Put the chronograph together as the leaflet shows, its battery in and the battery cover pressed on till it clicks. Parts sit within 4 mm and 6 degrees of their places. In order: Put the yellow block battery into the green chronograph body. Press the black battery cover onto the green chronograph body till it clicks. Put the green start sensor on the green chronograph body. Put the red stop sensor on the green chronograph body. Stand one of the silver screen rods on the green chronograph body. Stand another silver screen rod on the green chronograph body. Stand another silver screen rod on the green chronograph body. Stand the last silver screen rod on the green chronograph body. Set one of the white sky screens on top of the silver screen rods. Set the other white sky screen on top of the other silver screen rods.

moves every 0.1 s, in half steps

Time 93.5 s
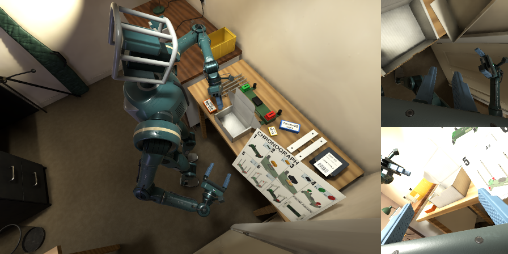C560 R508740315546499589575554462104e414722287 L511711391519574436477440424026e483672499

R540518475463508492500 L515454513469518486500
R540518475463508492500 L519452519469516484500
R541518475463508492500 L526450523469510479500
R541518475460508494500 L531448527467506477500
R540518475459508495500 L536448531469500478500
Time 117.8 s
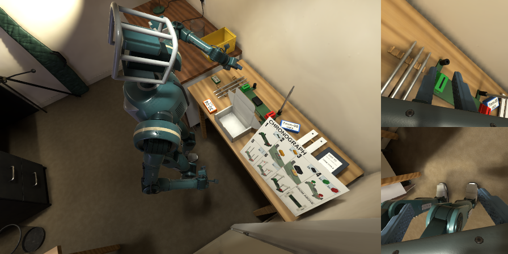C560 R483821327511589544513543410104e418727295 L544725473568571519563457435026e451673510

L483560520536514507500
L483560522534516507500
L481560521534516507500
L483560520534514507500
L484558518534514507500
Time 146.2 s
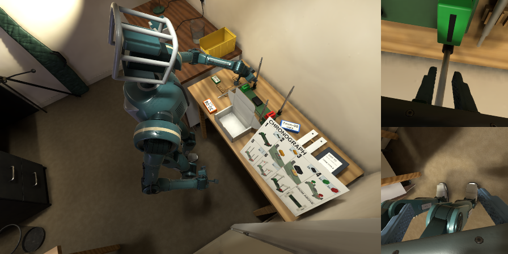C560 R483821327511589544513543410104e418727295 L571746467559577523463500593026e473705488

L440470477
L435458475502502501500
L435444475506504502500
L449432482513514504500
L470424490519522506500
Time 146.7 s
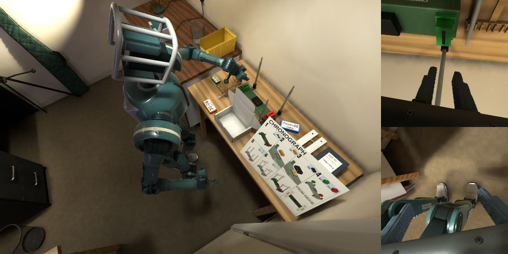C560 R483821327511589544513543410104e418727295 L556732461560577524470493595026e466701495

L486424498523528507500
L493428502525528508500
L497432503525530508500
L497432503525530508500
L497432503525528508500e517460514
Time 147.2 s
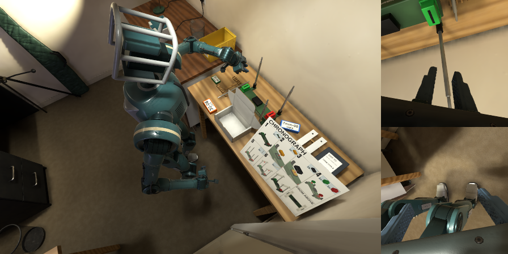C560 R483821327511589544513543410104e418727295 L554715462561575525494473596026e469692499

L497432503525528508500
L497432503525528508500
L497432503525530508500
L497432501525530506500
L497432503525528506500
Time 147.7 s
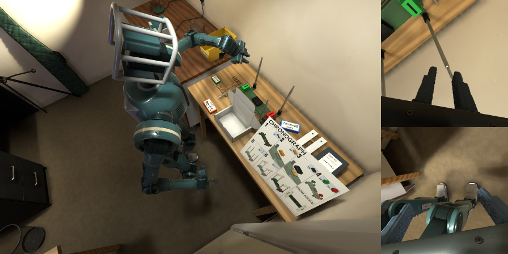C560 R483821327511589544513543410104e418727295 L553695462563573526523451584026e473683501

L497432503525528508500
L497432503525528508500
L497432503525528508500
L495434503525530508500
L489442507525530508500
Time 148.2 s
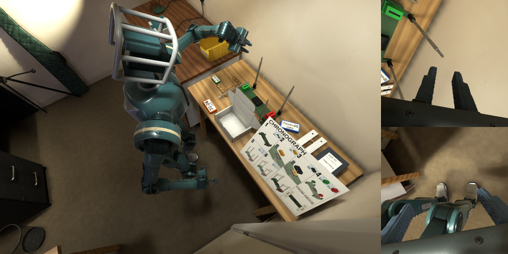C560 R483821327511589544513543410104e418727295 L552678463564572526547437562026e477675501

L481454515525528506500
L467476523525528506500
L459502529525528506500
L470532522527526509500
L486556510527526509500
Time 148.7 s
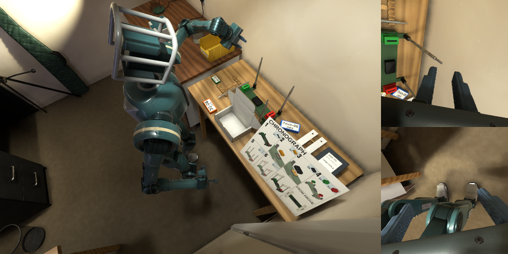C560 R483821327511589544513543410104e418727295 L545676469566571526562429535026e467669507

L499568502527526509500
L499570502527526509500
L497568503527526509500
L497566503527526507500
L497566503527526507500
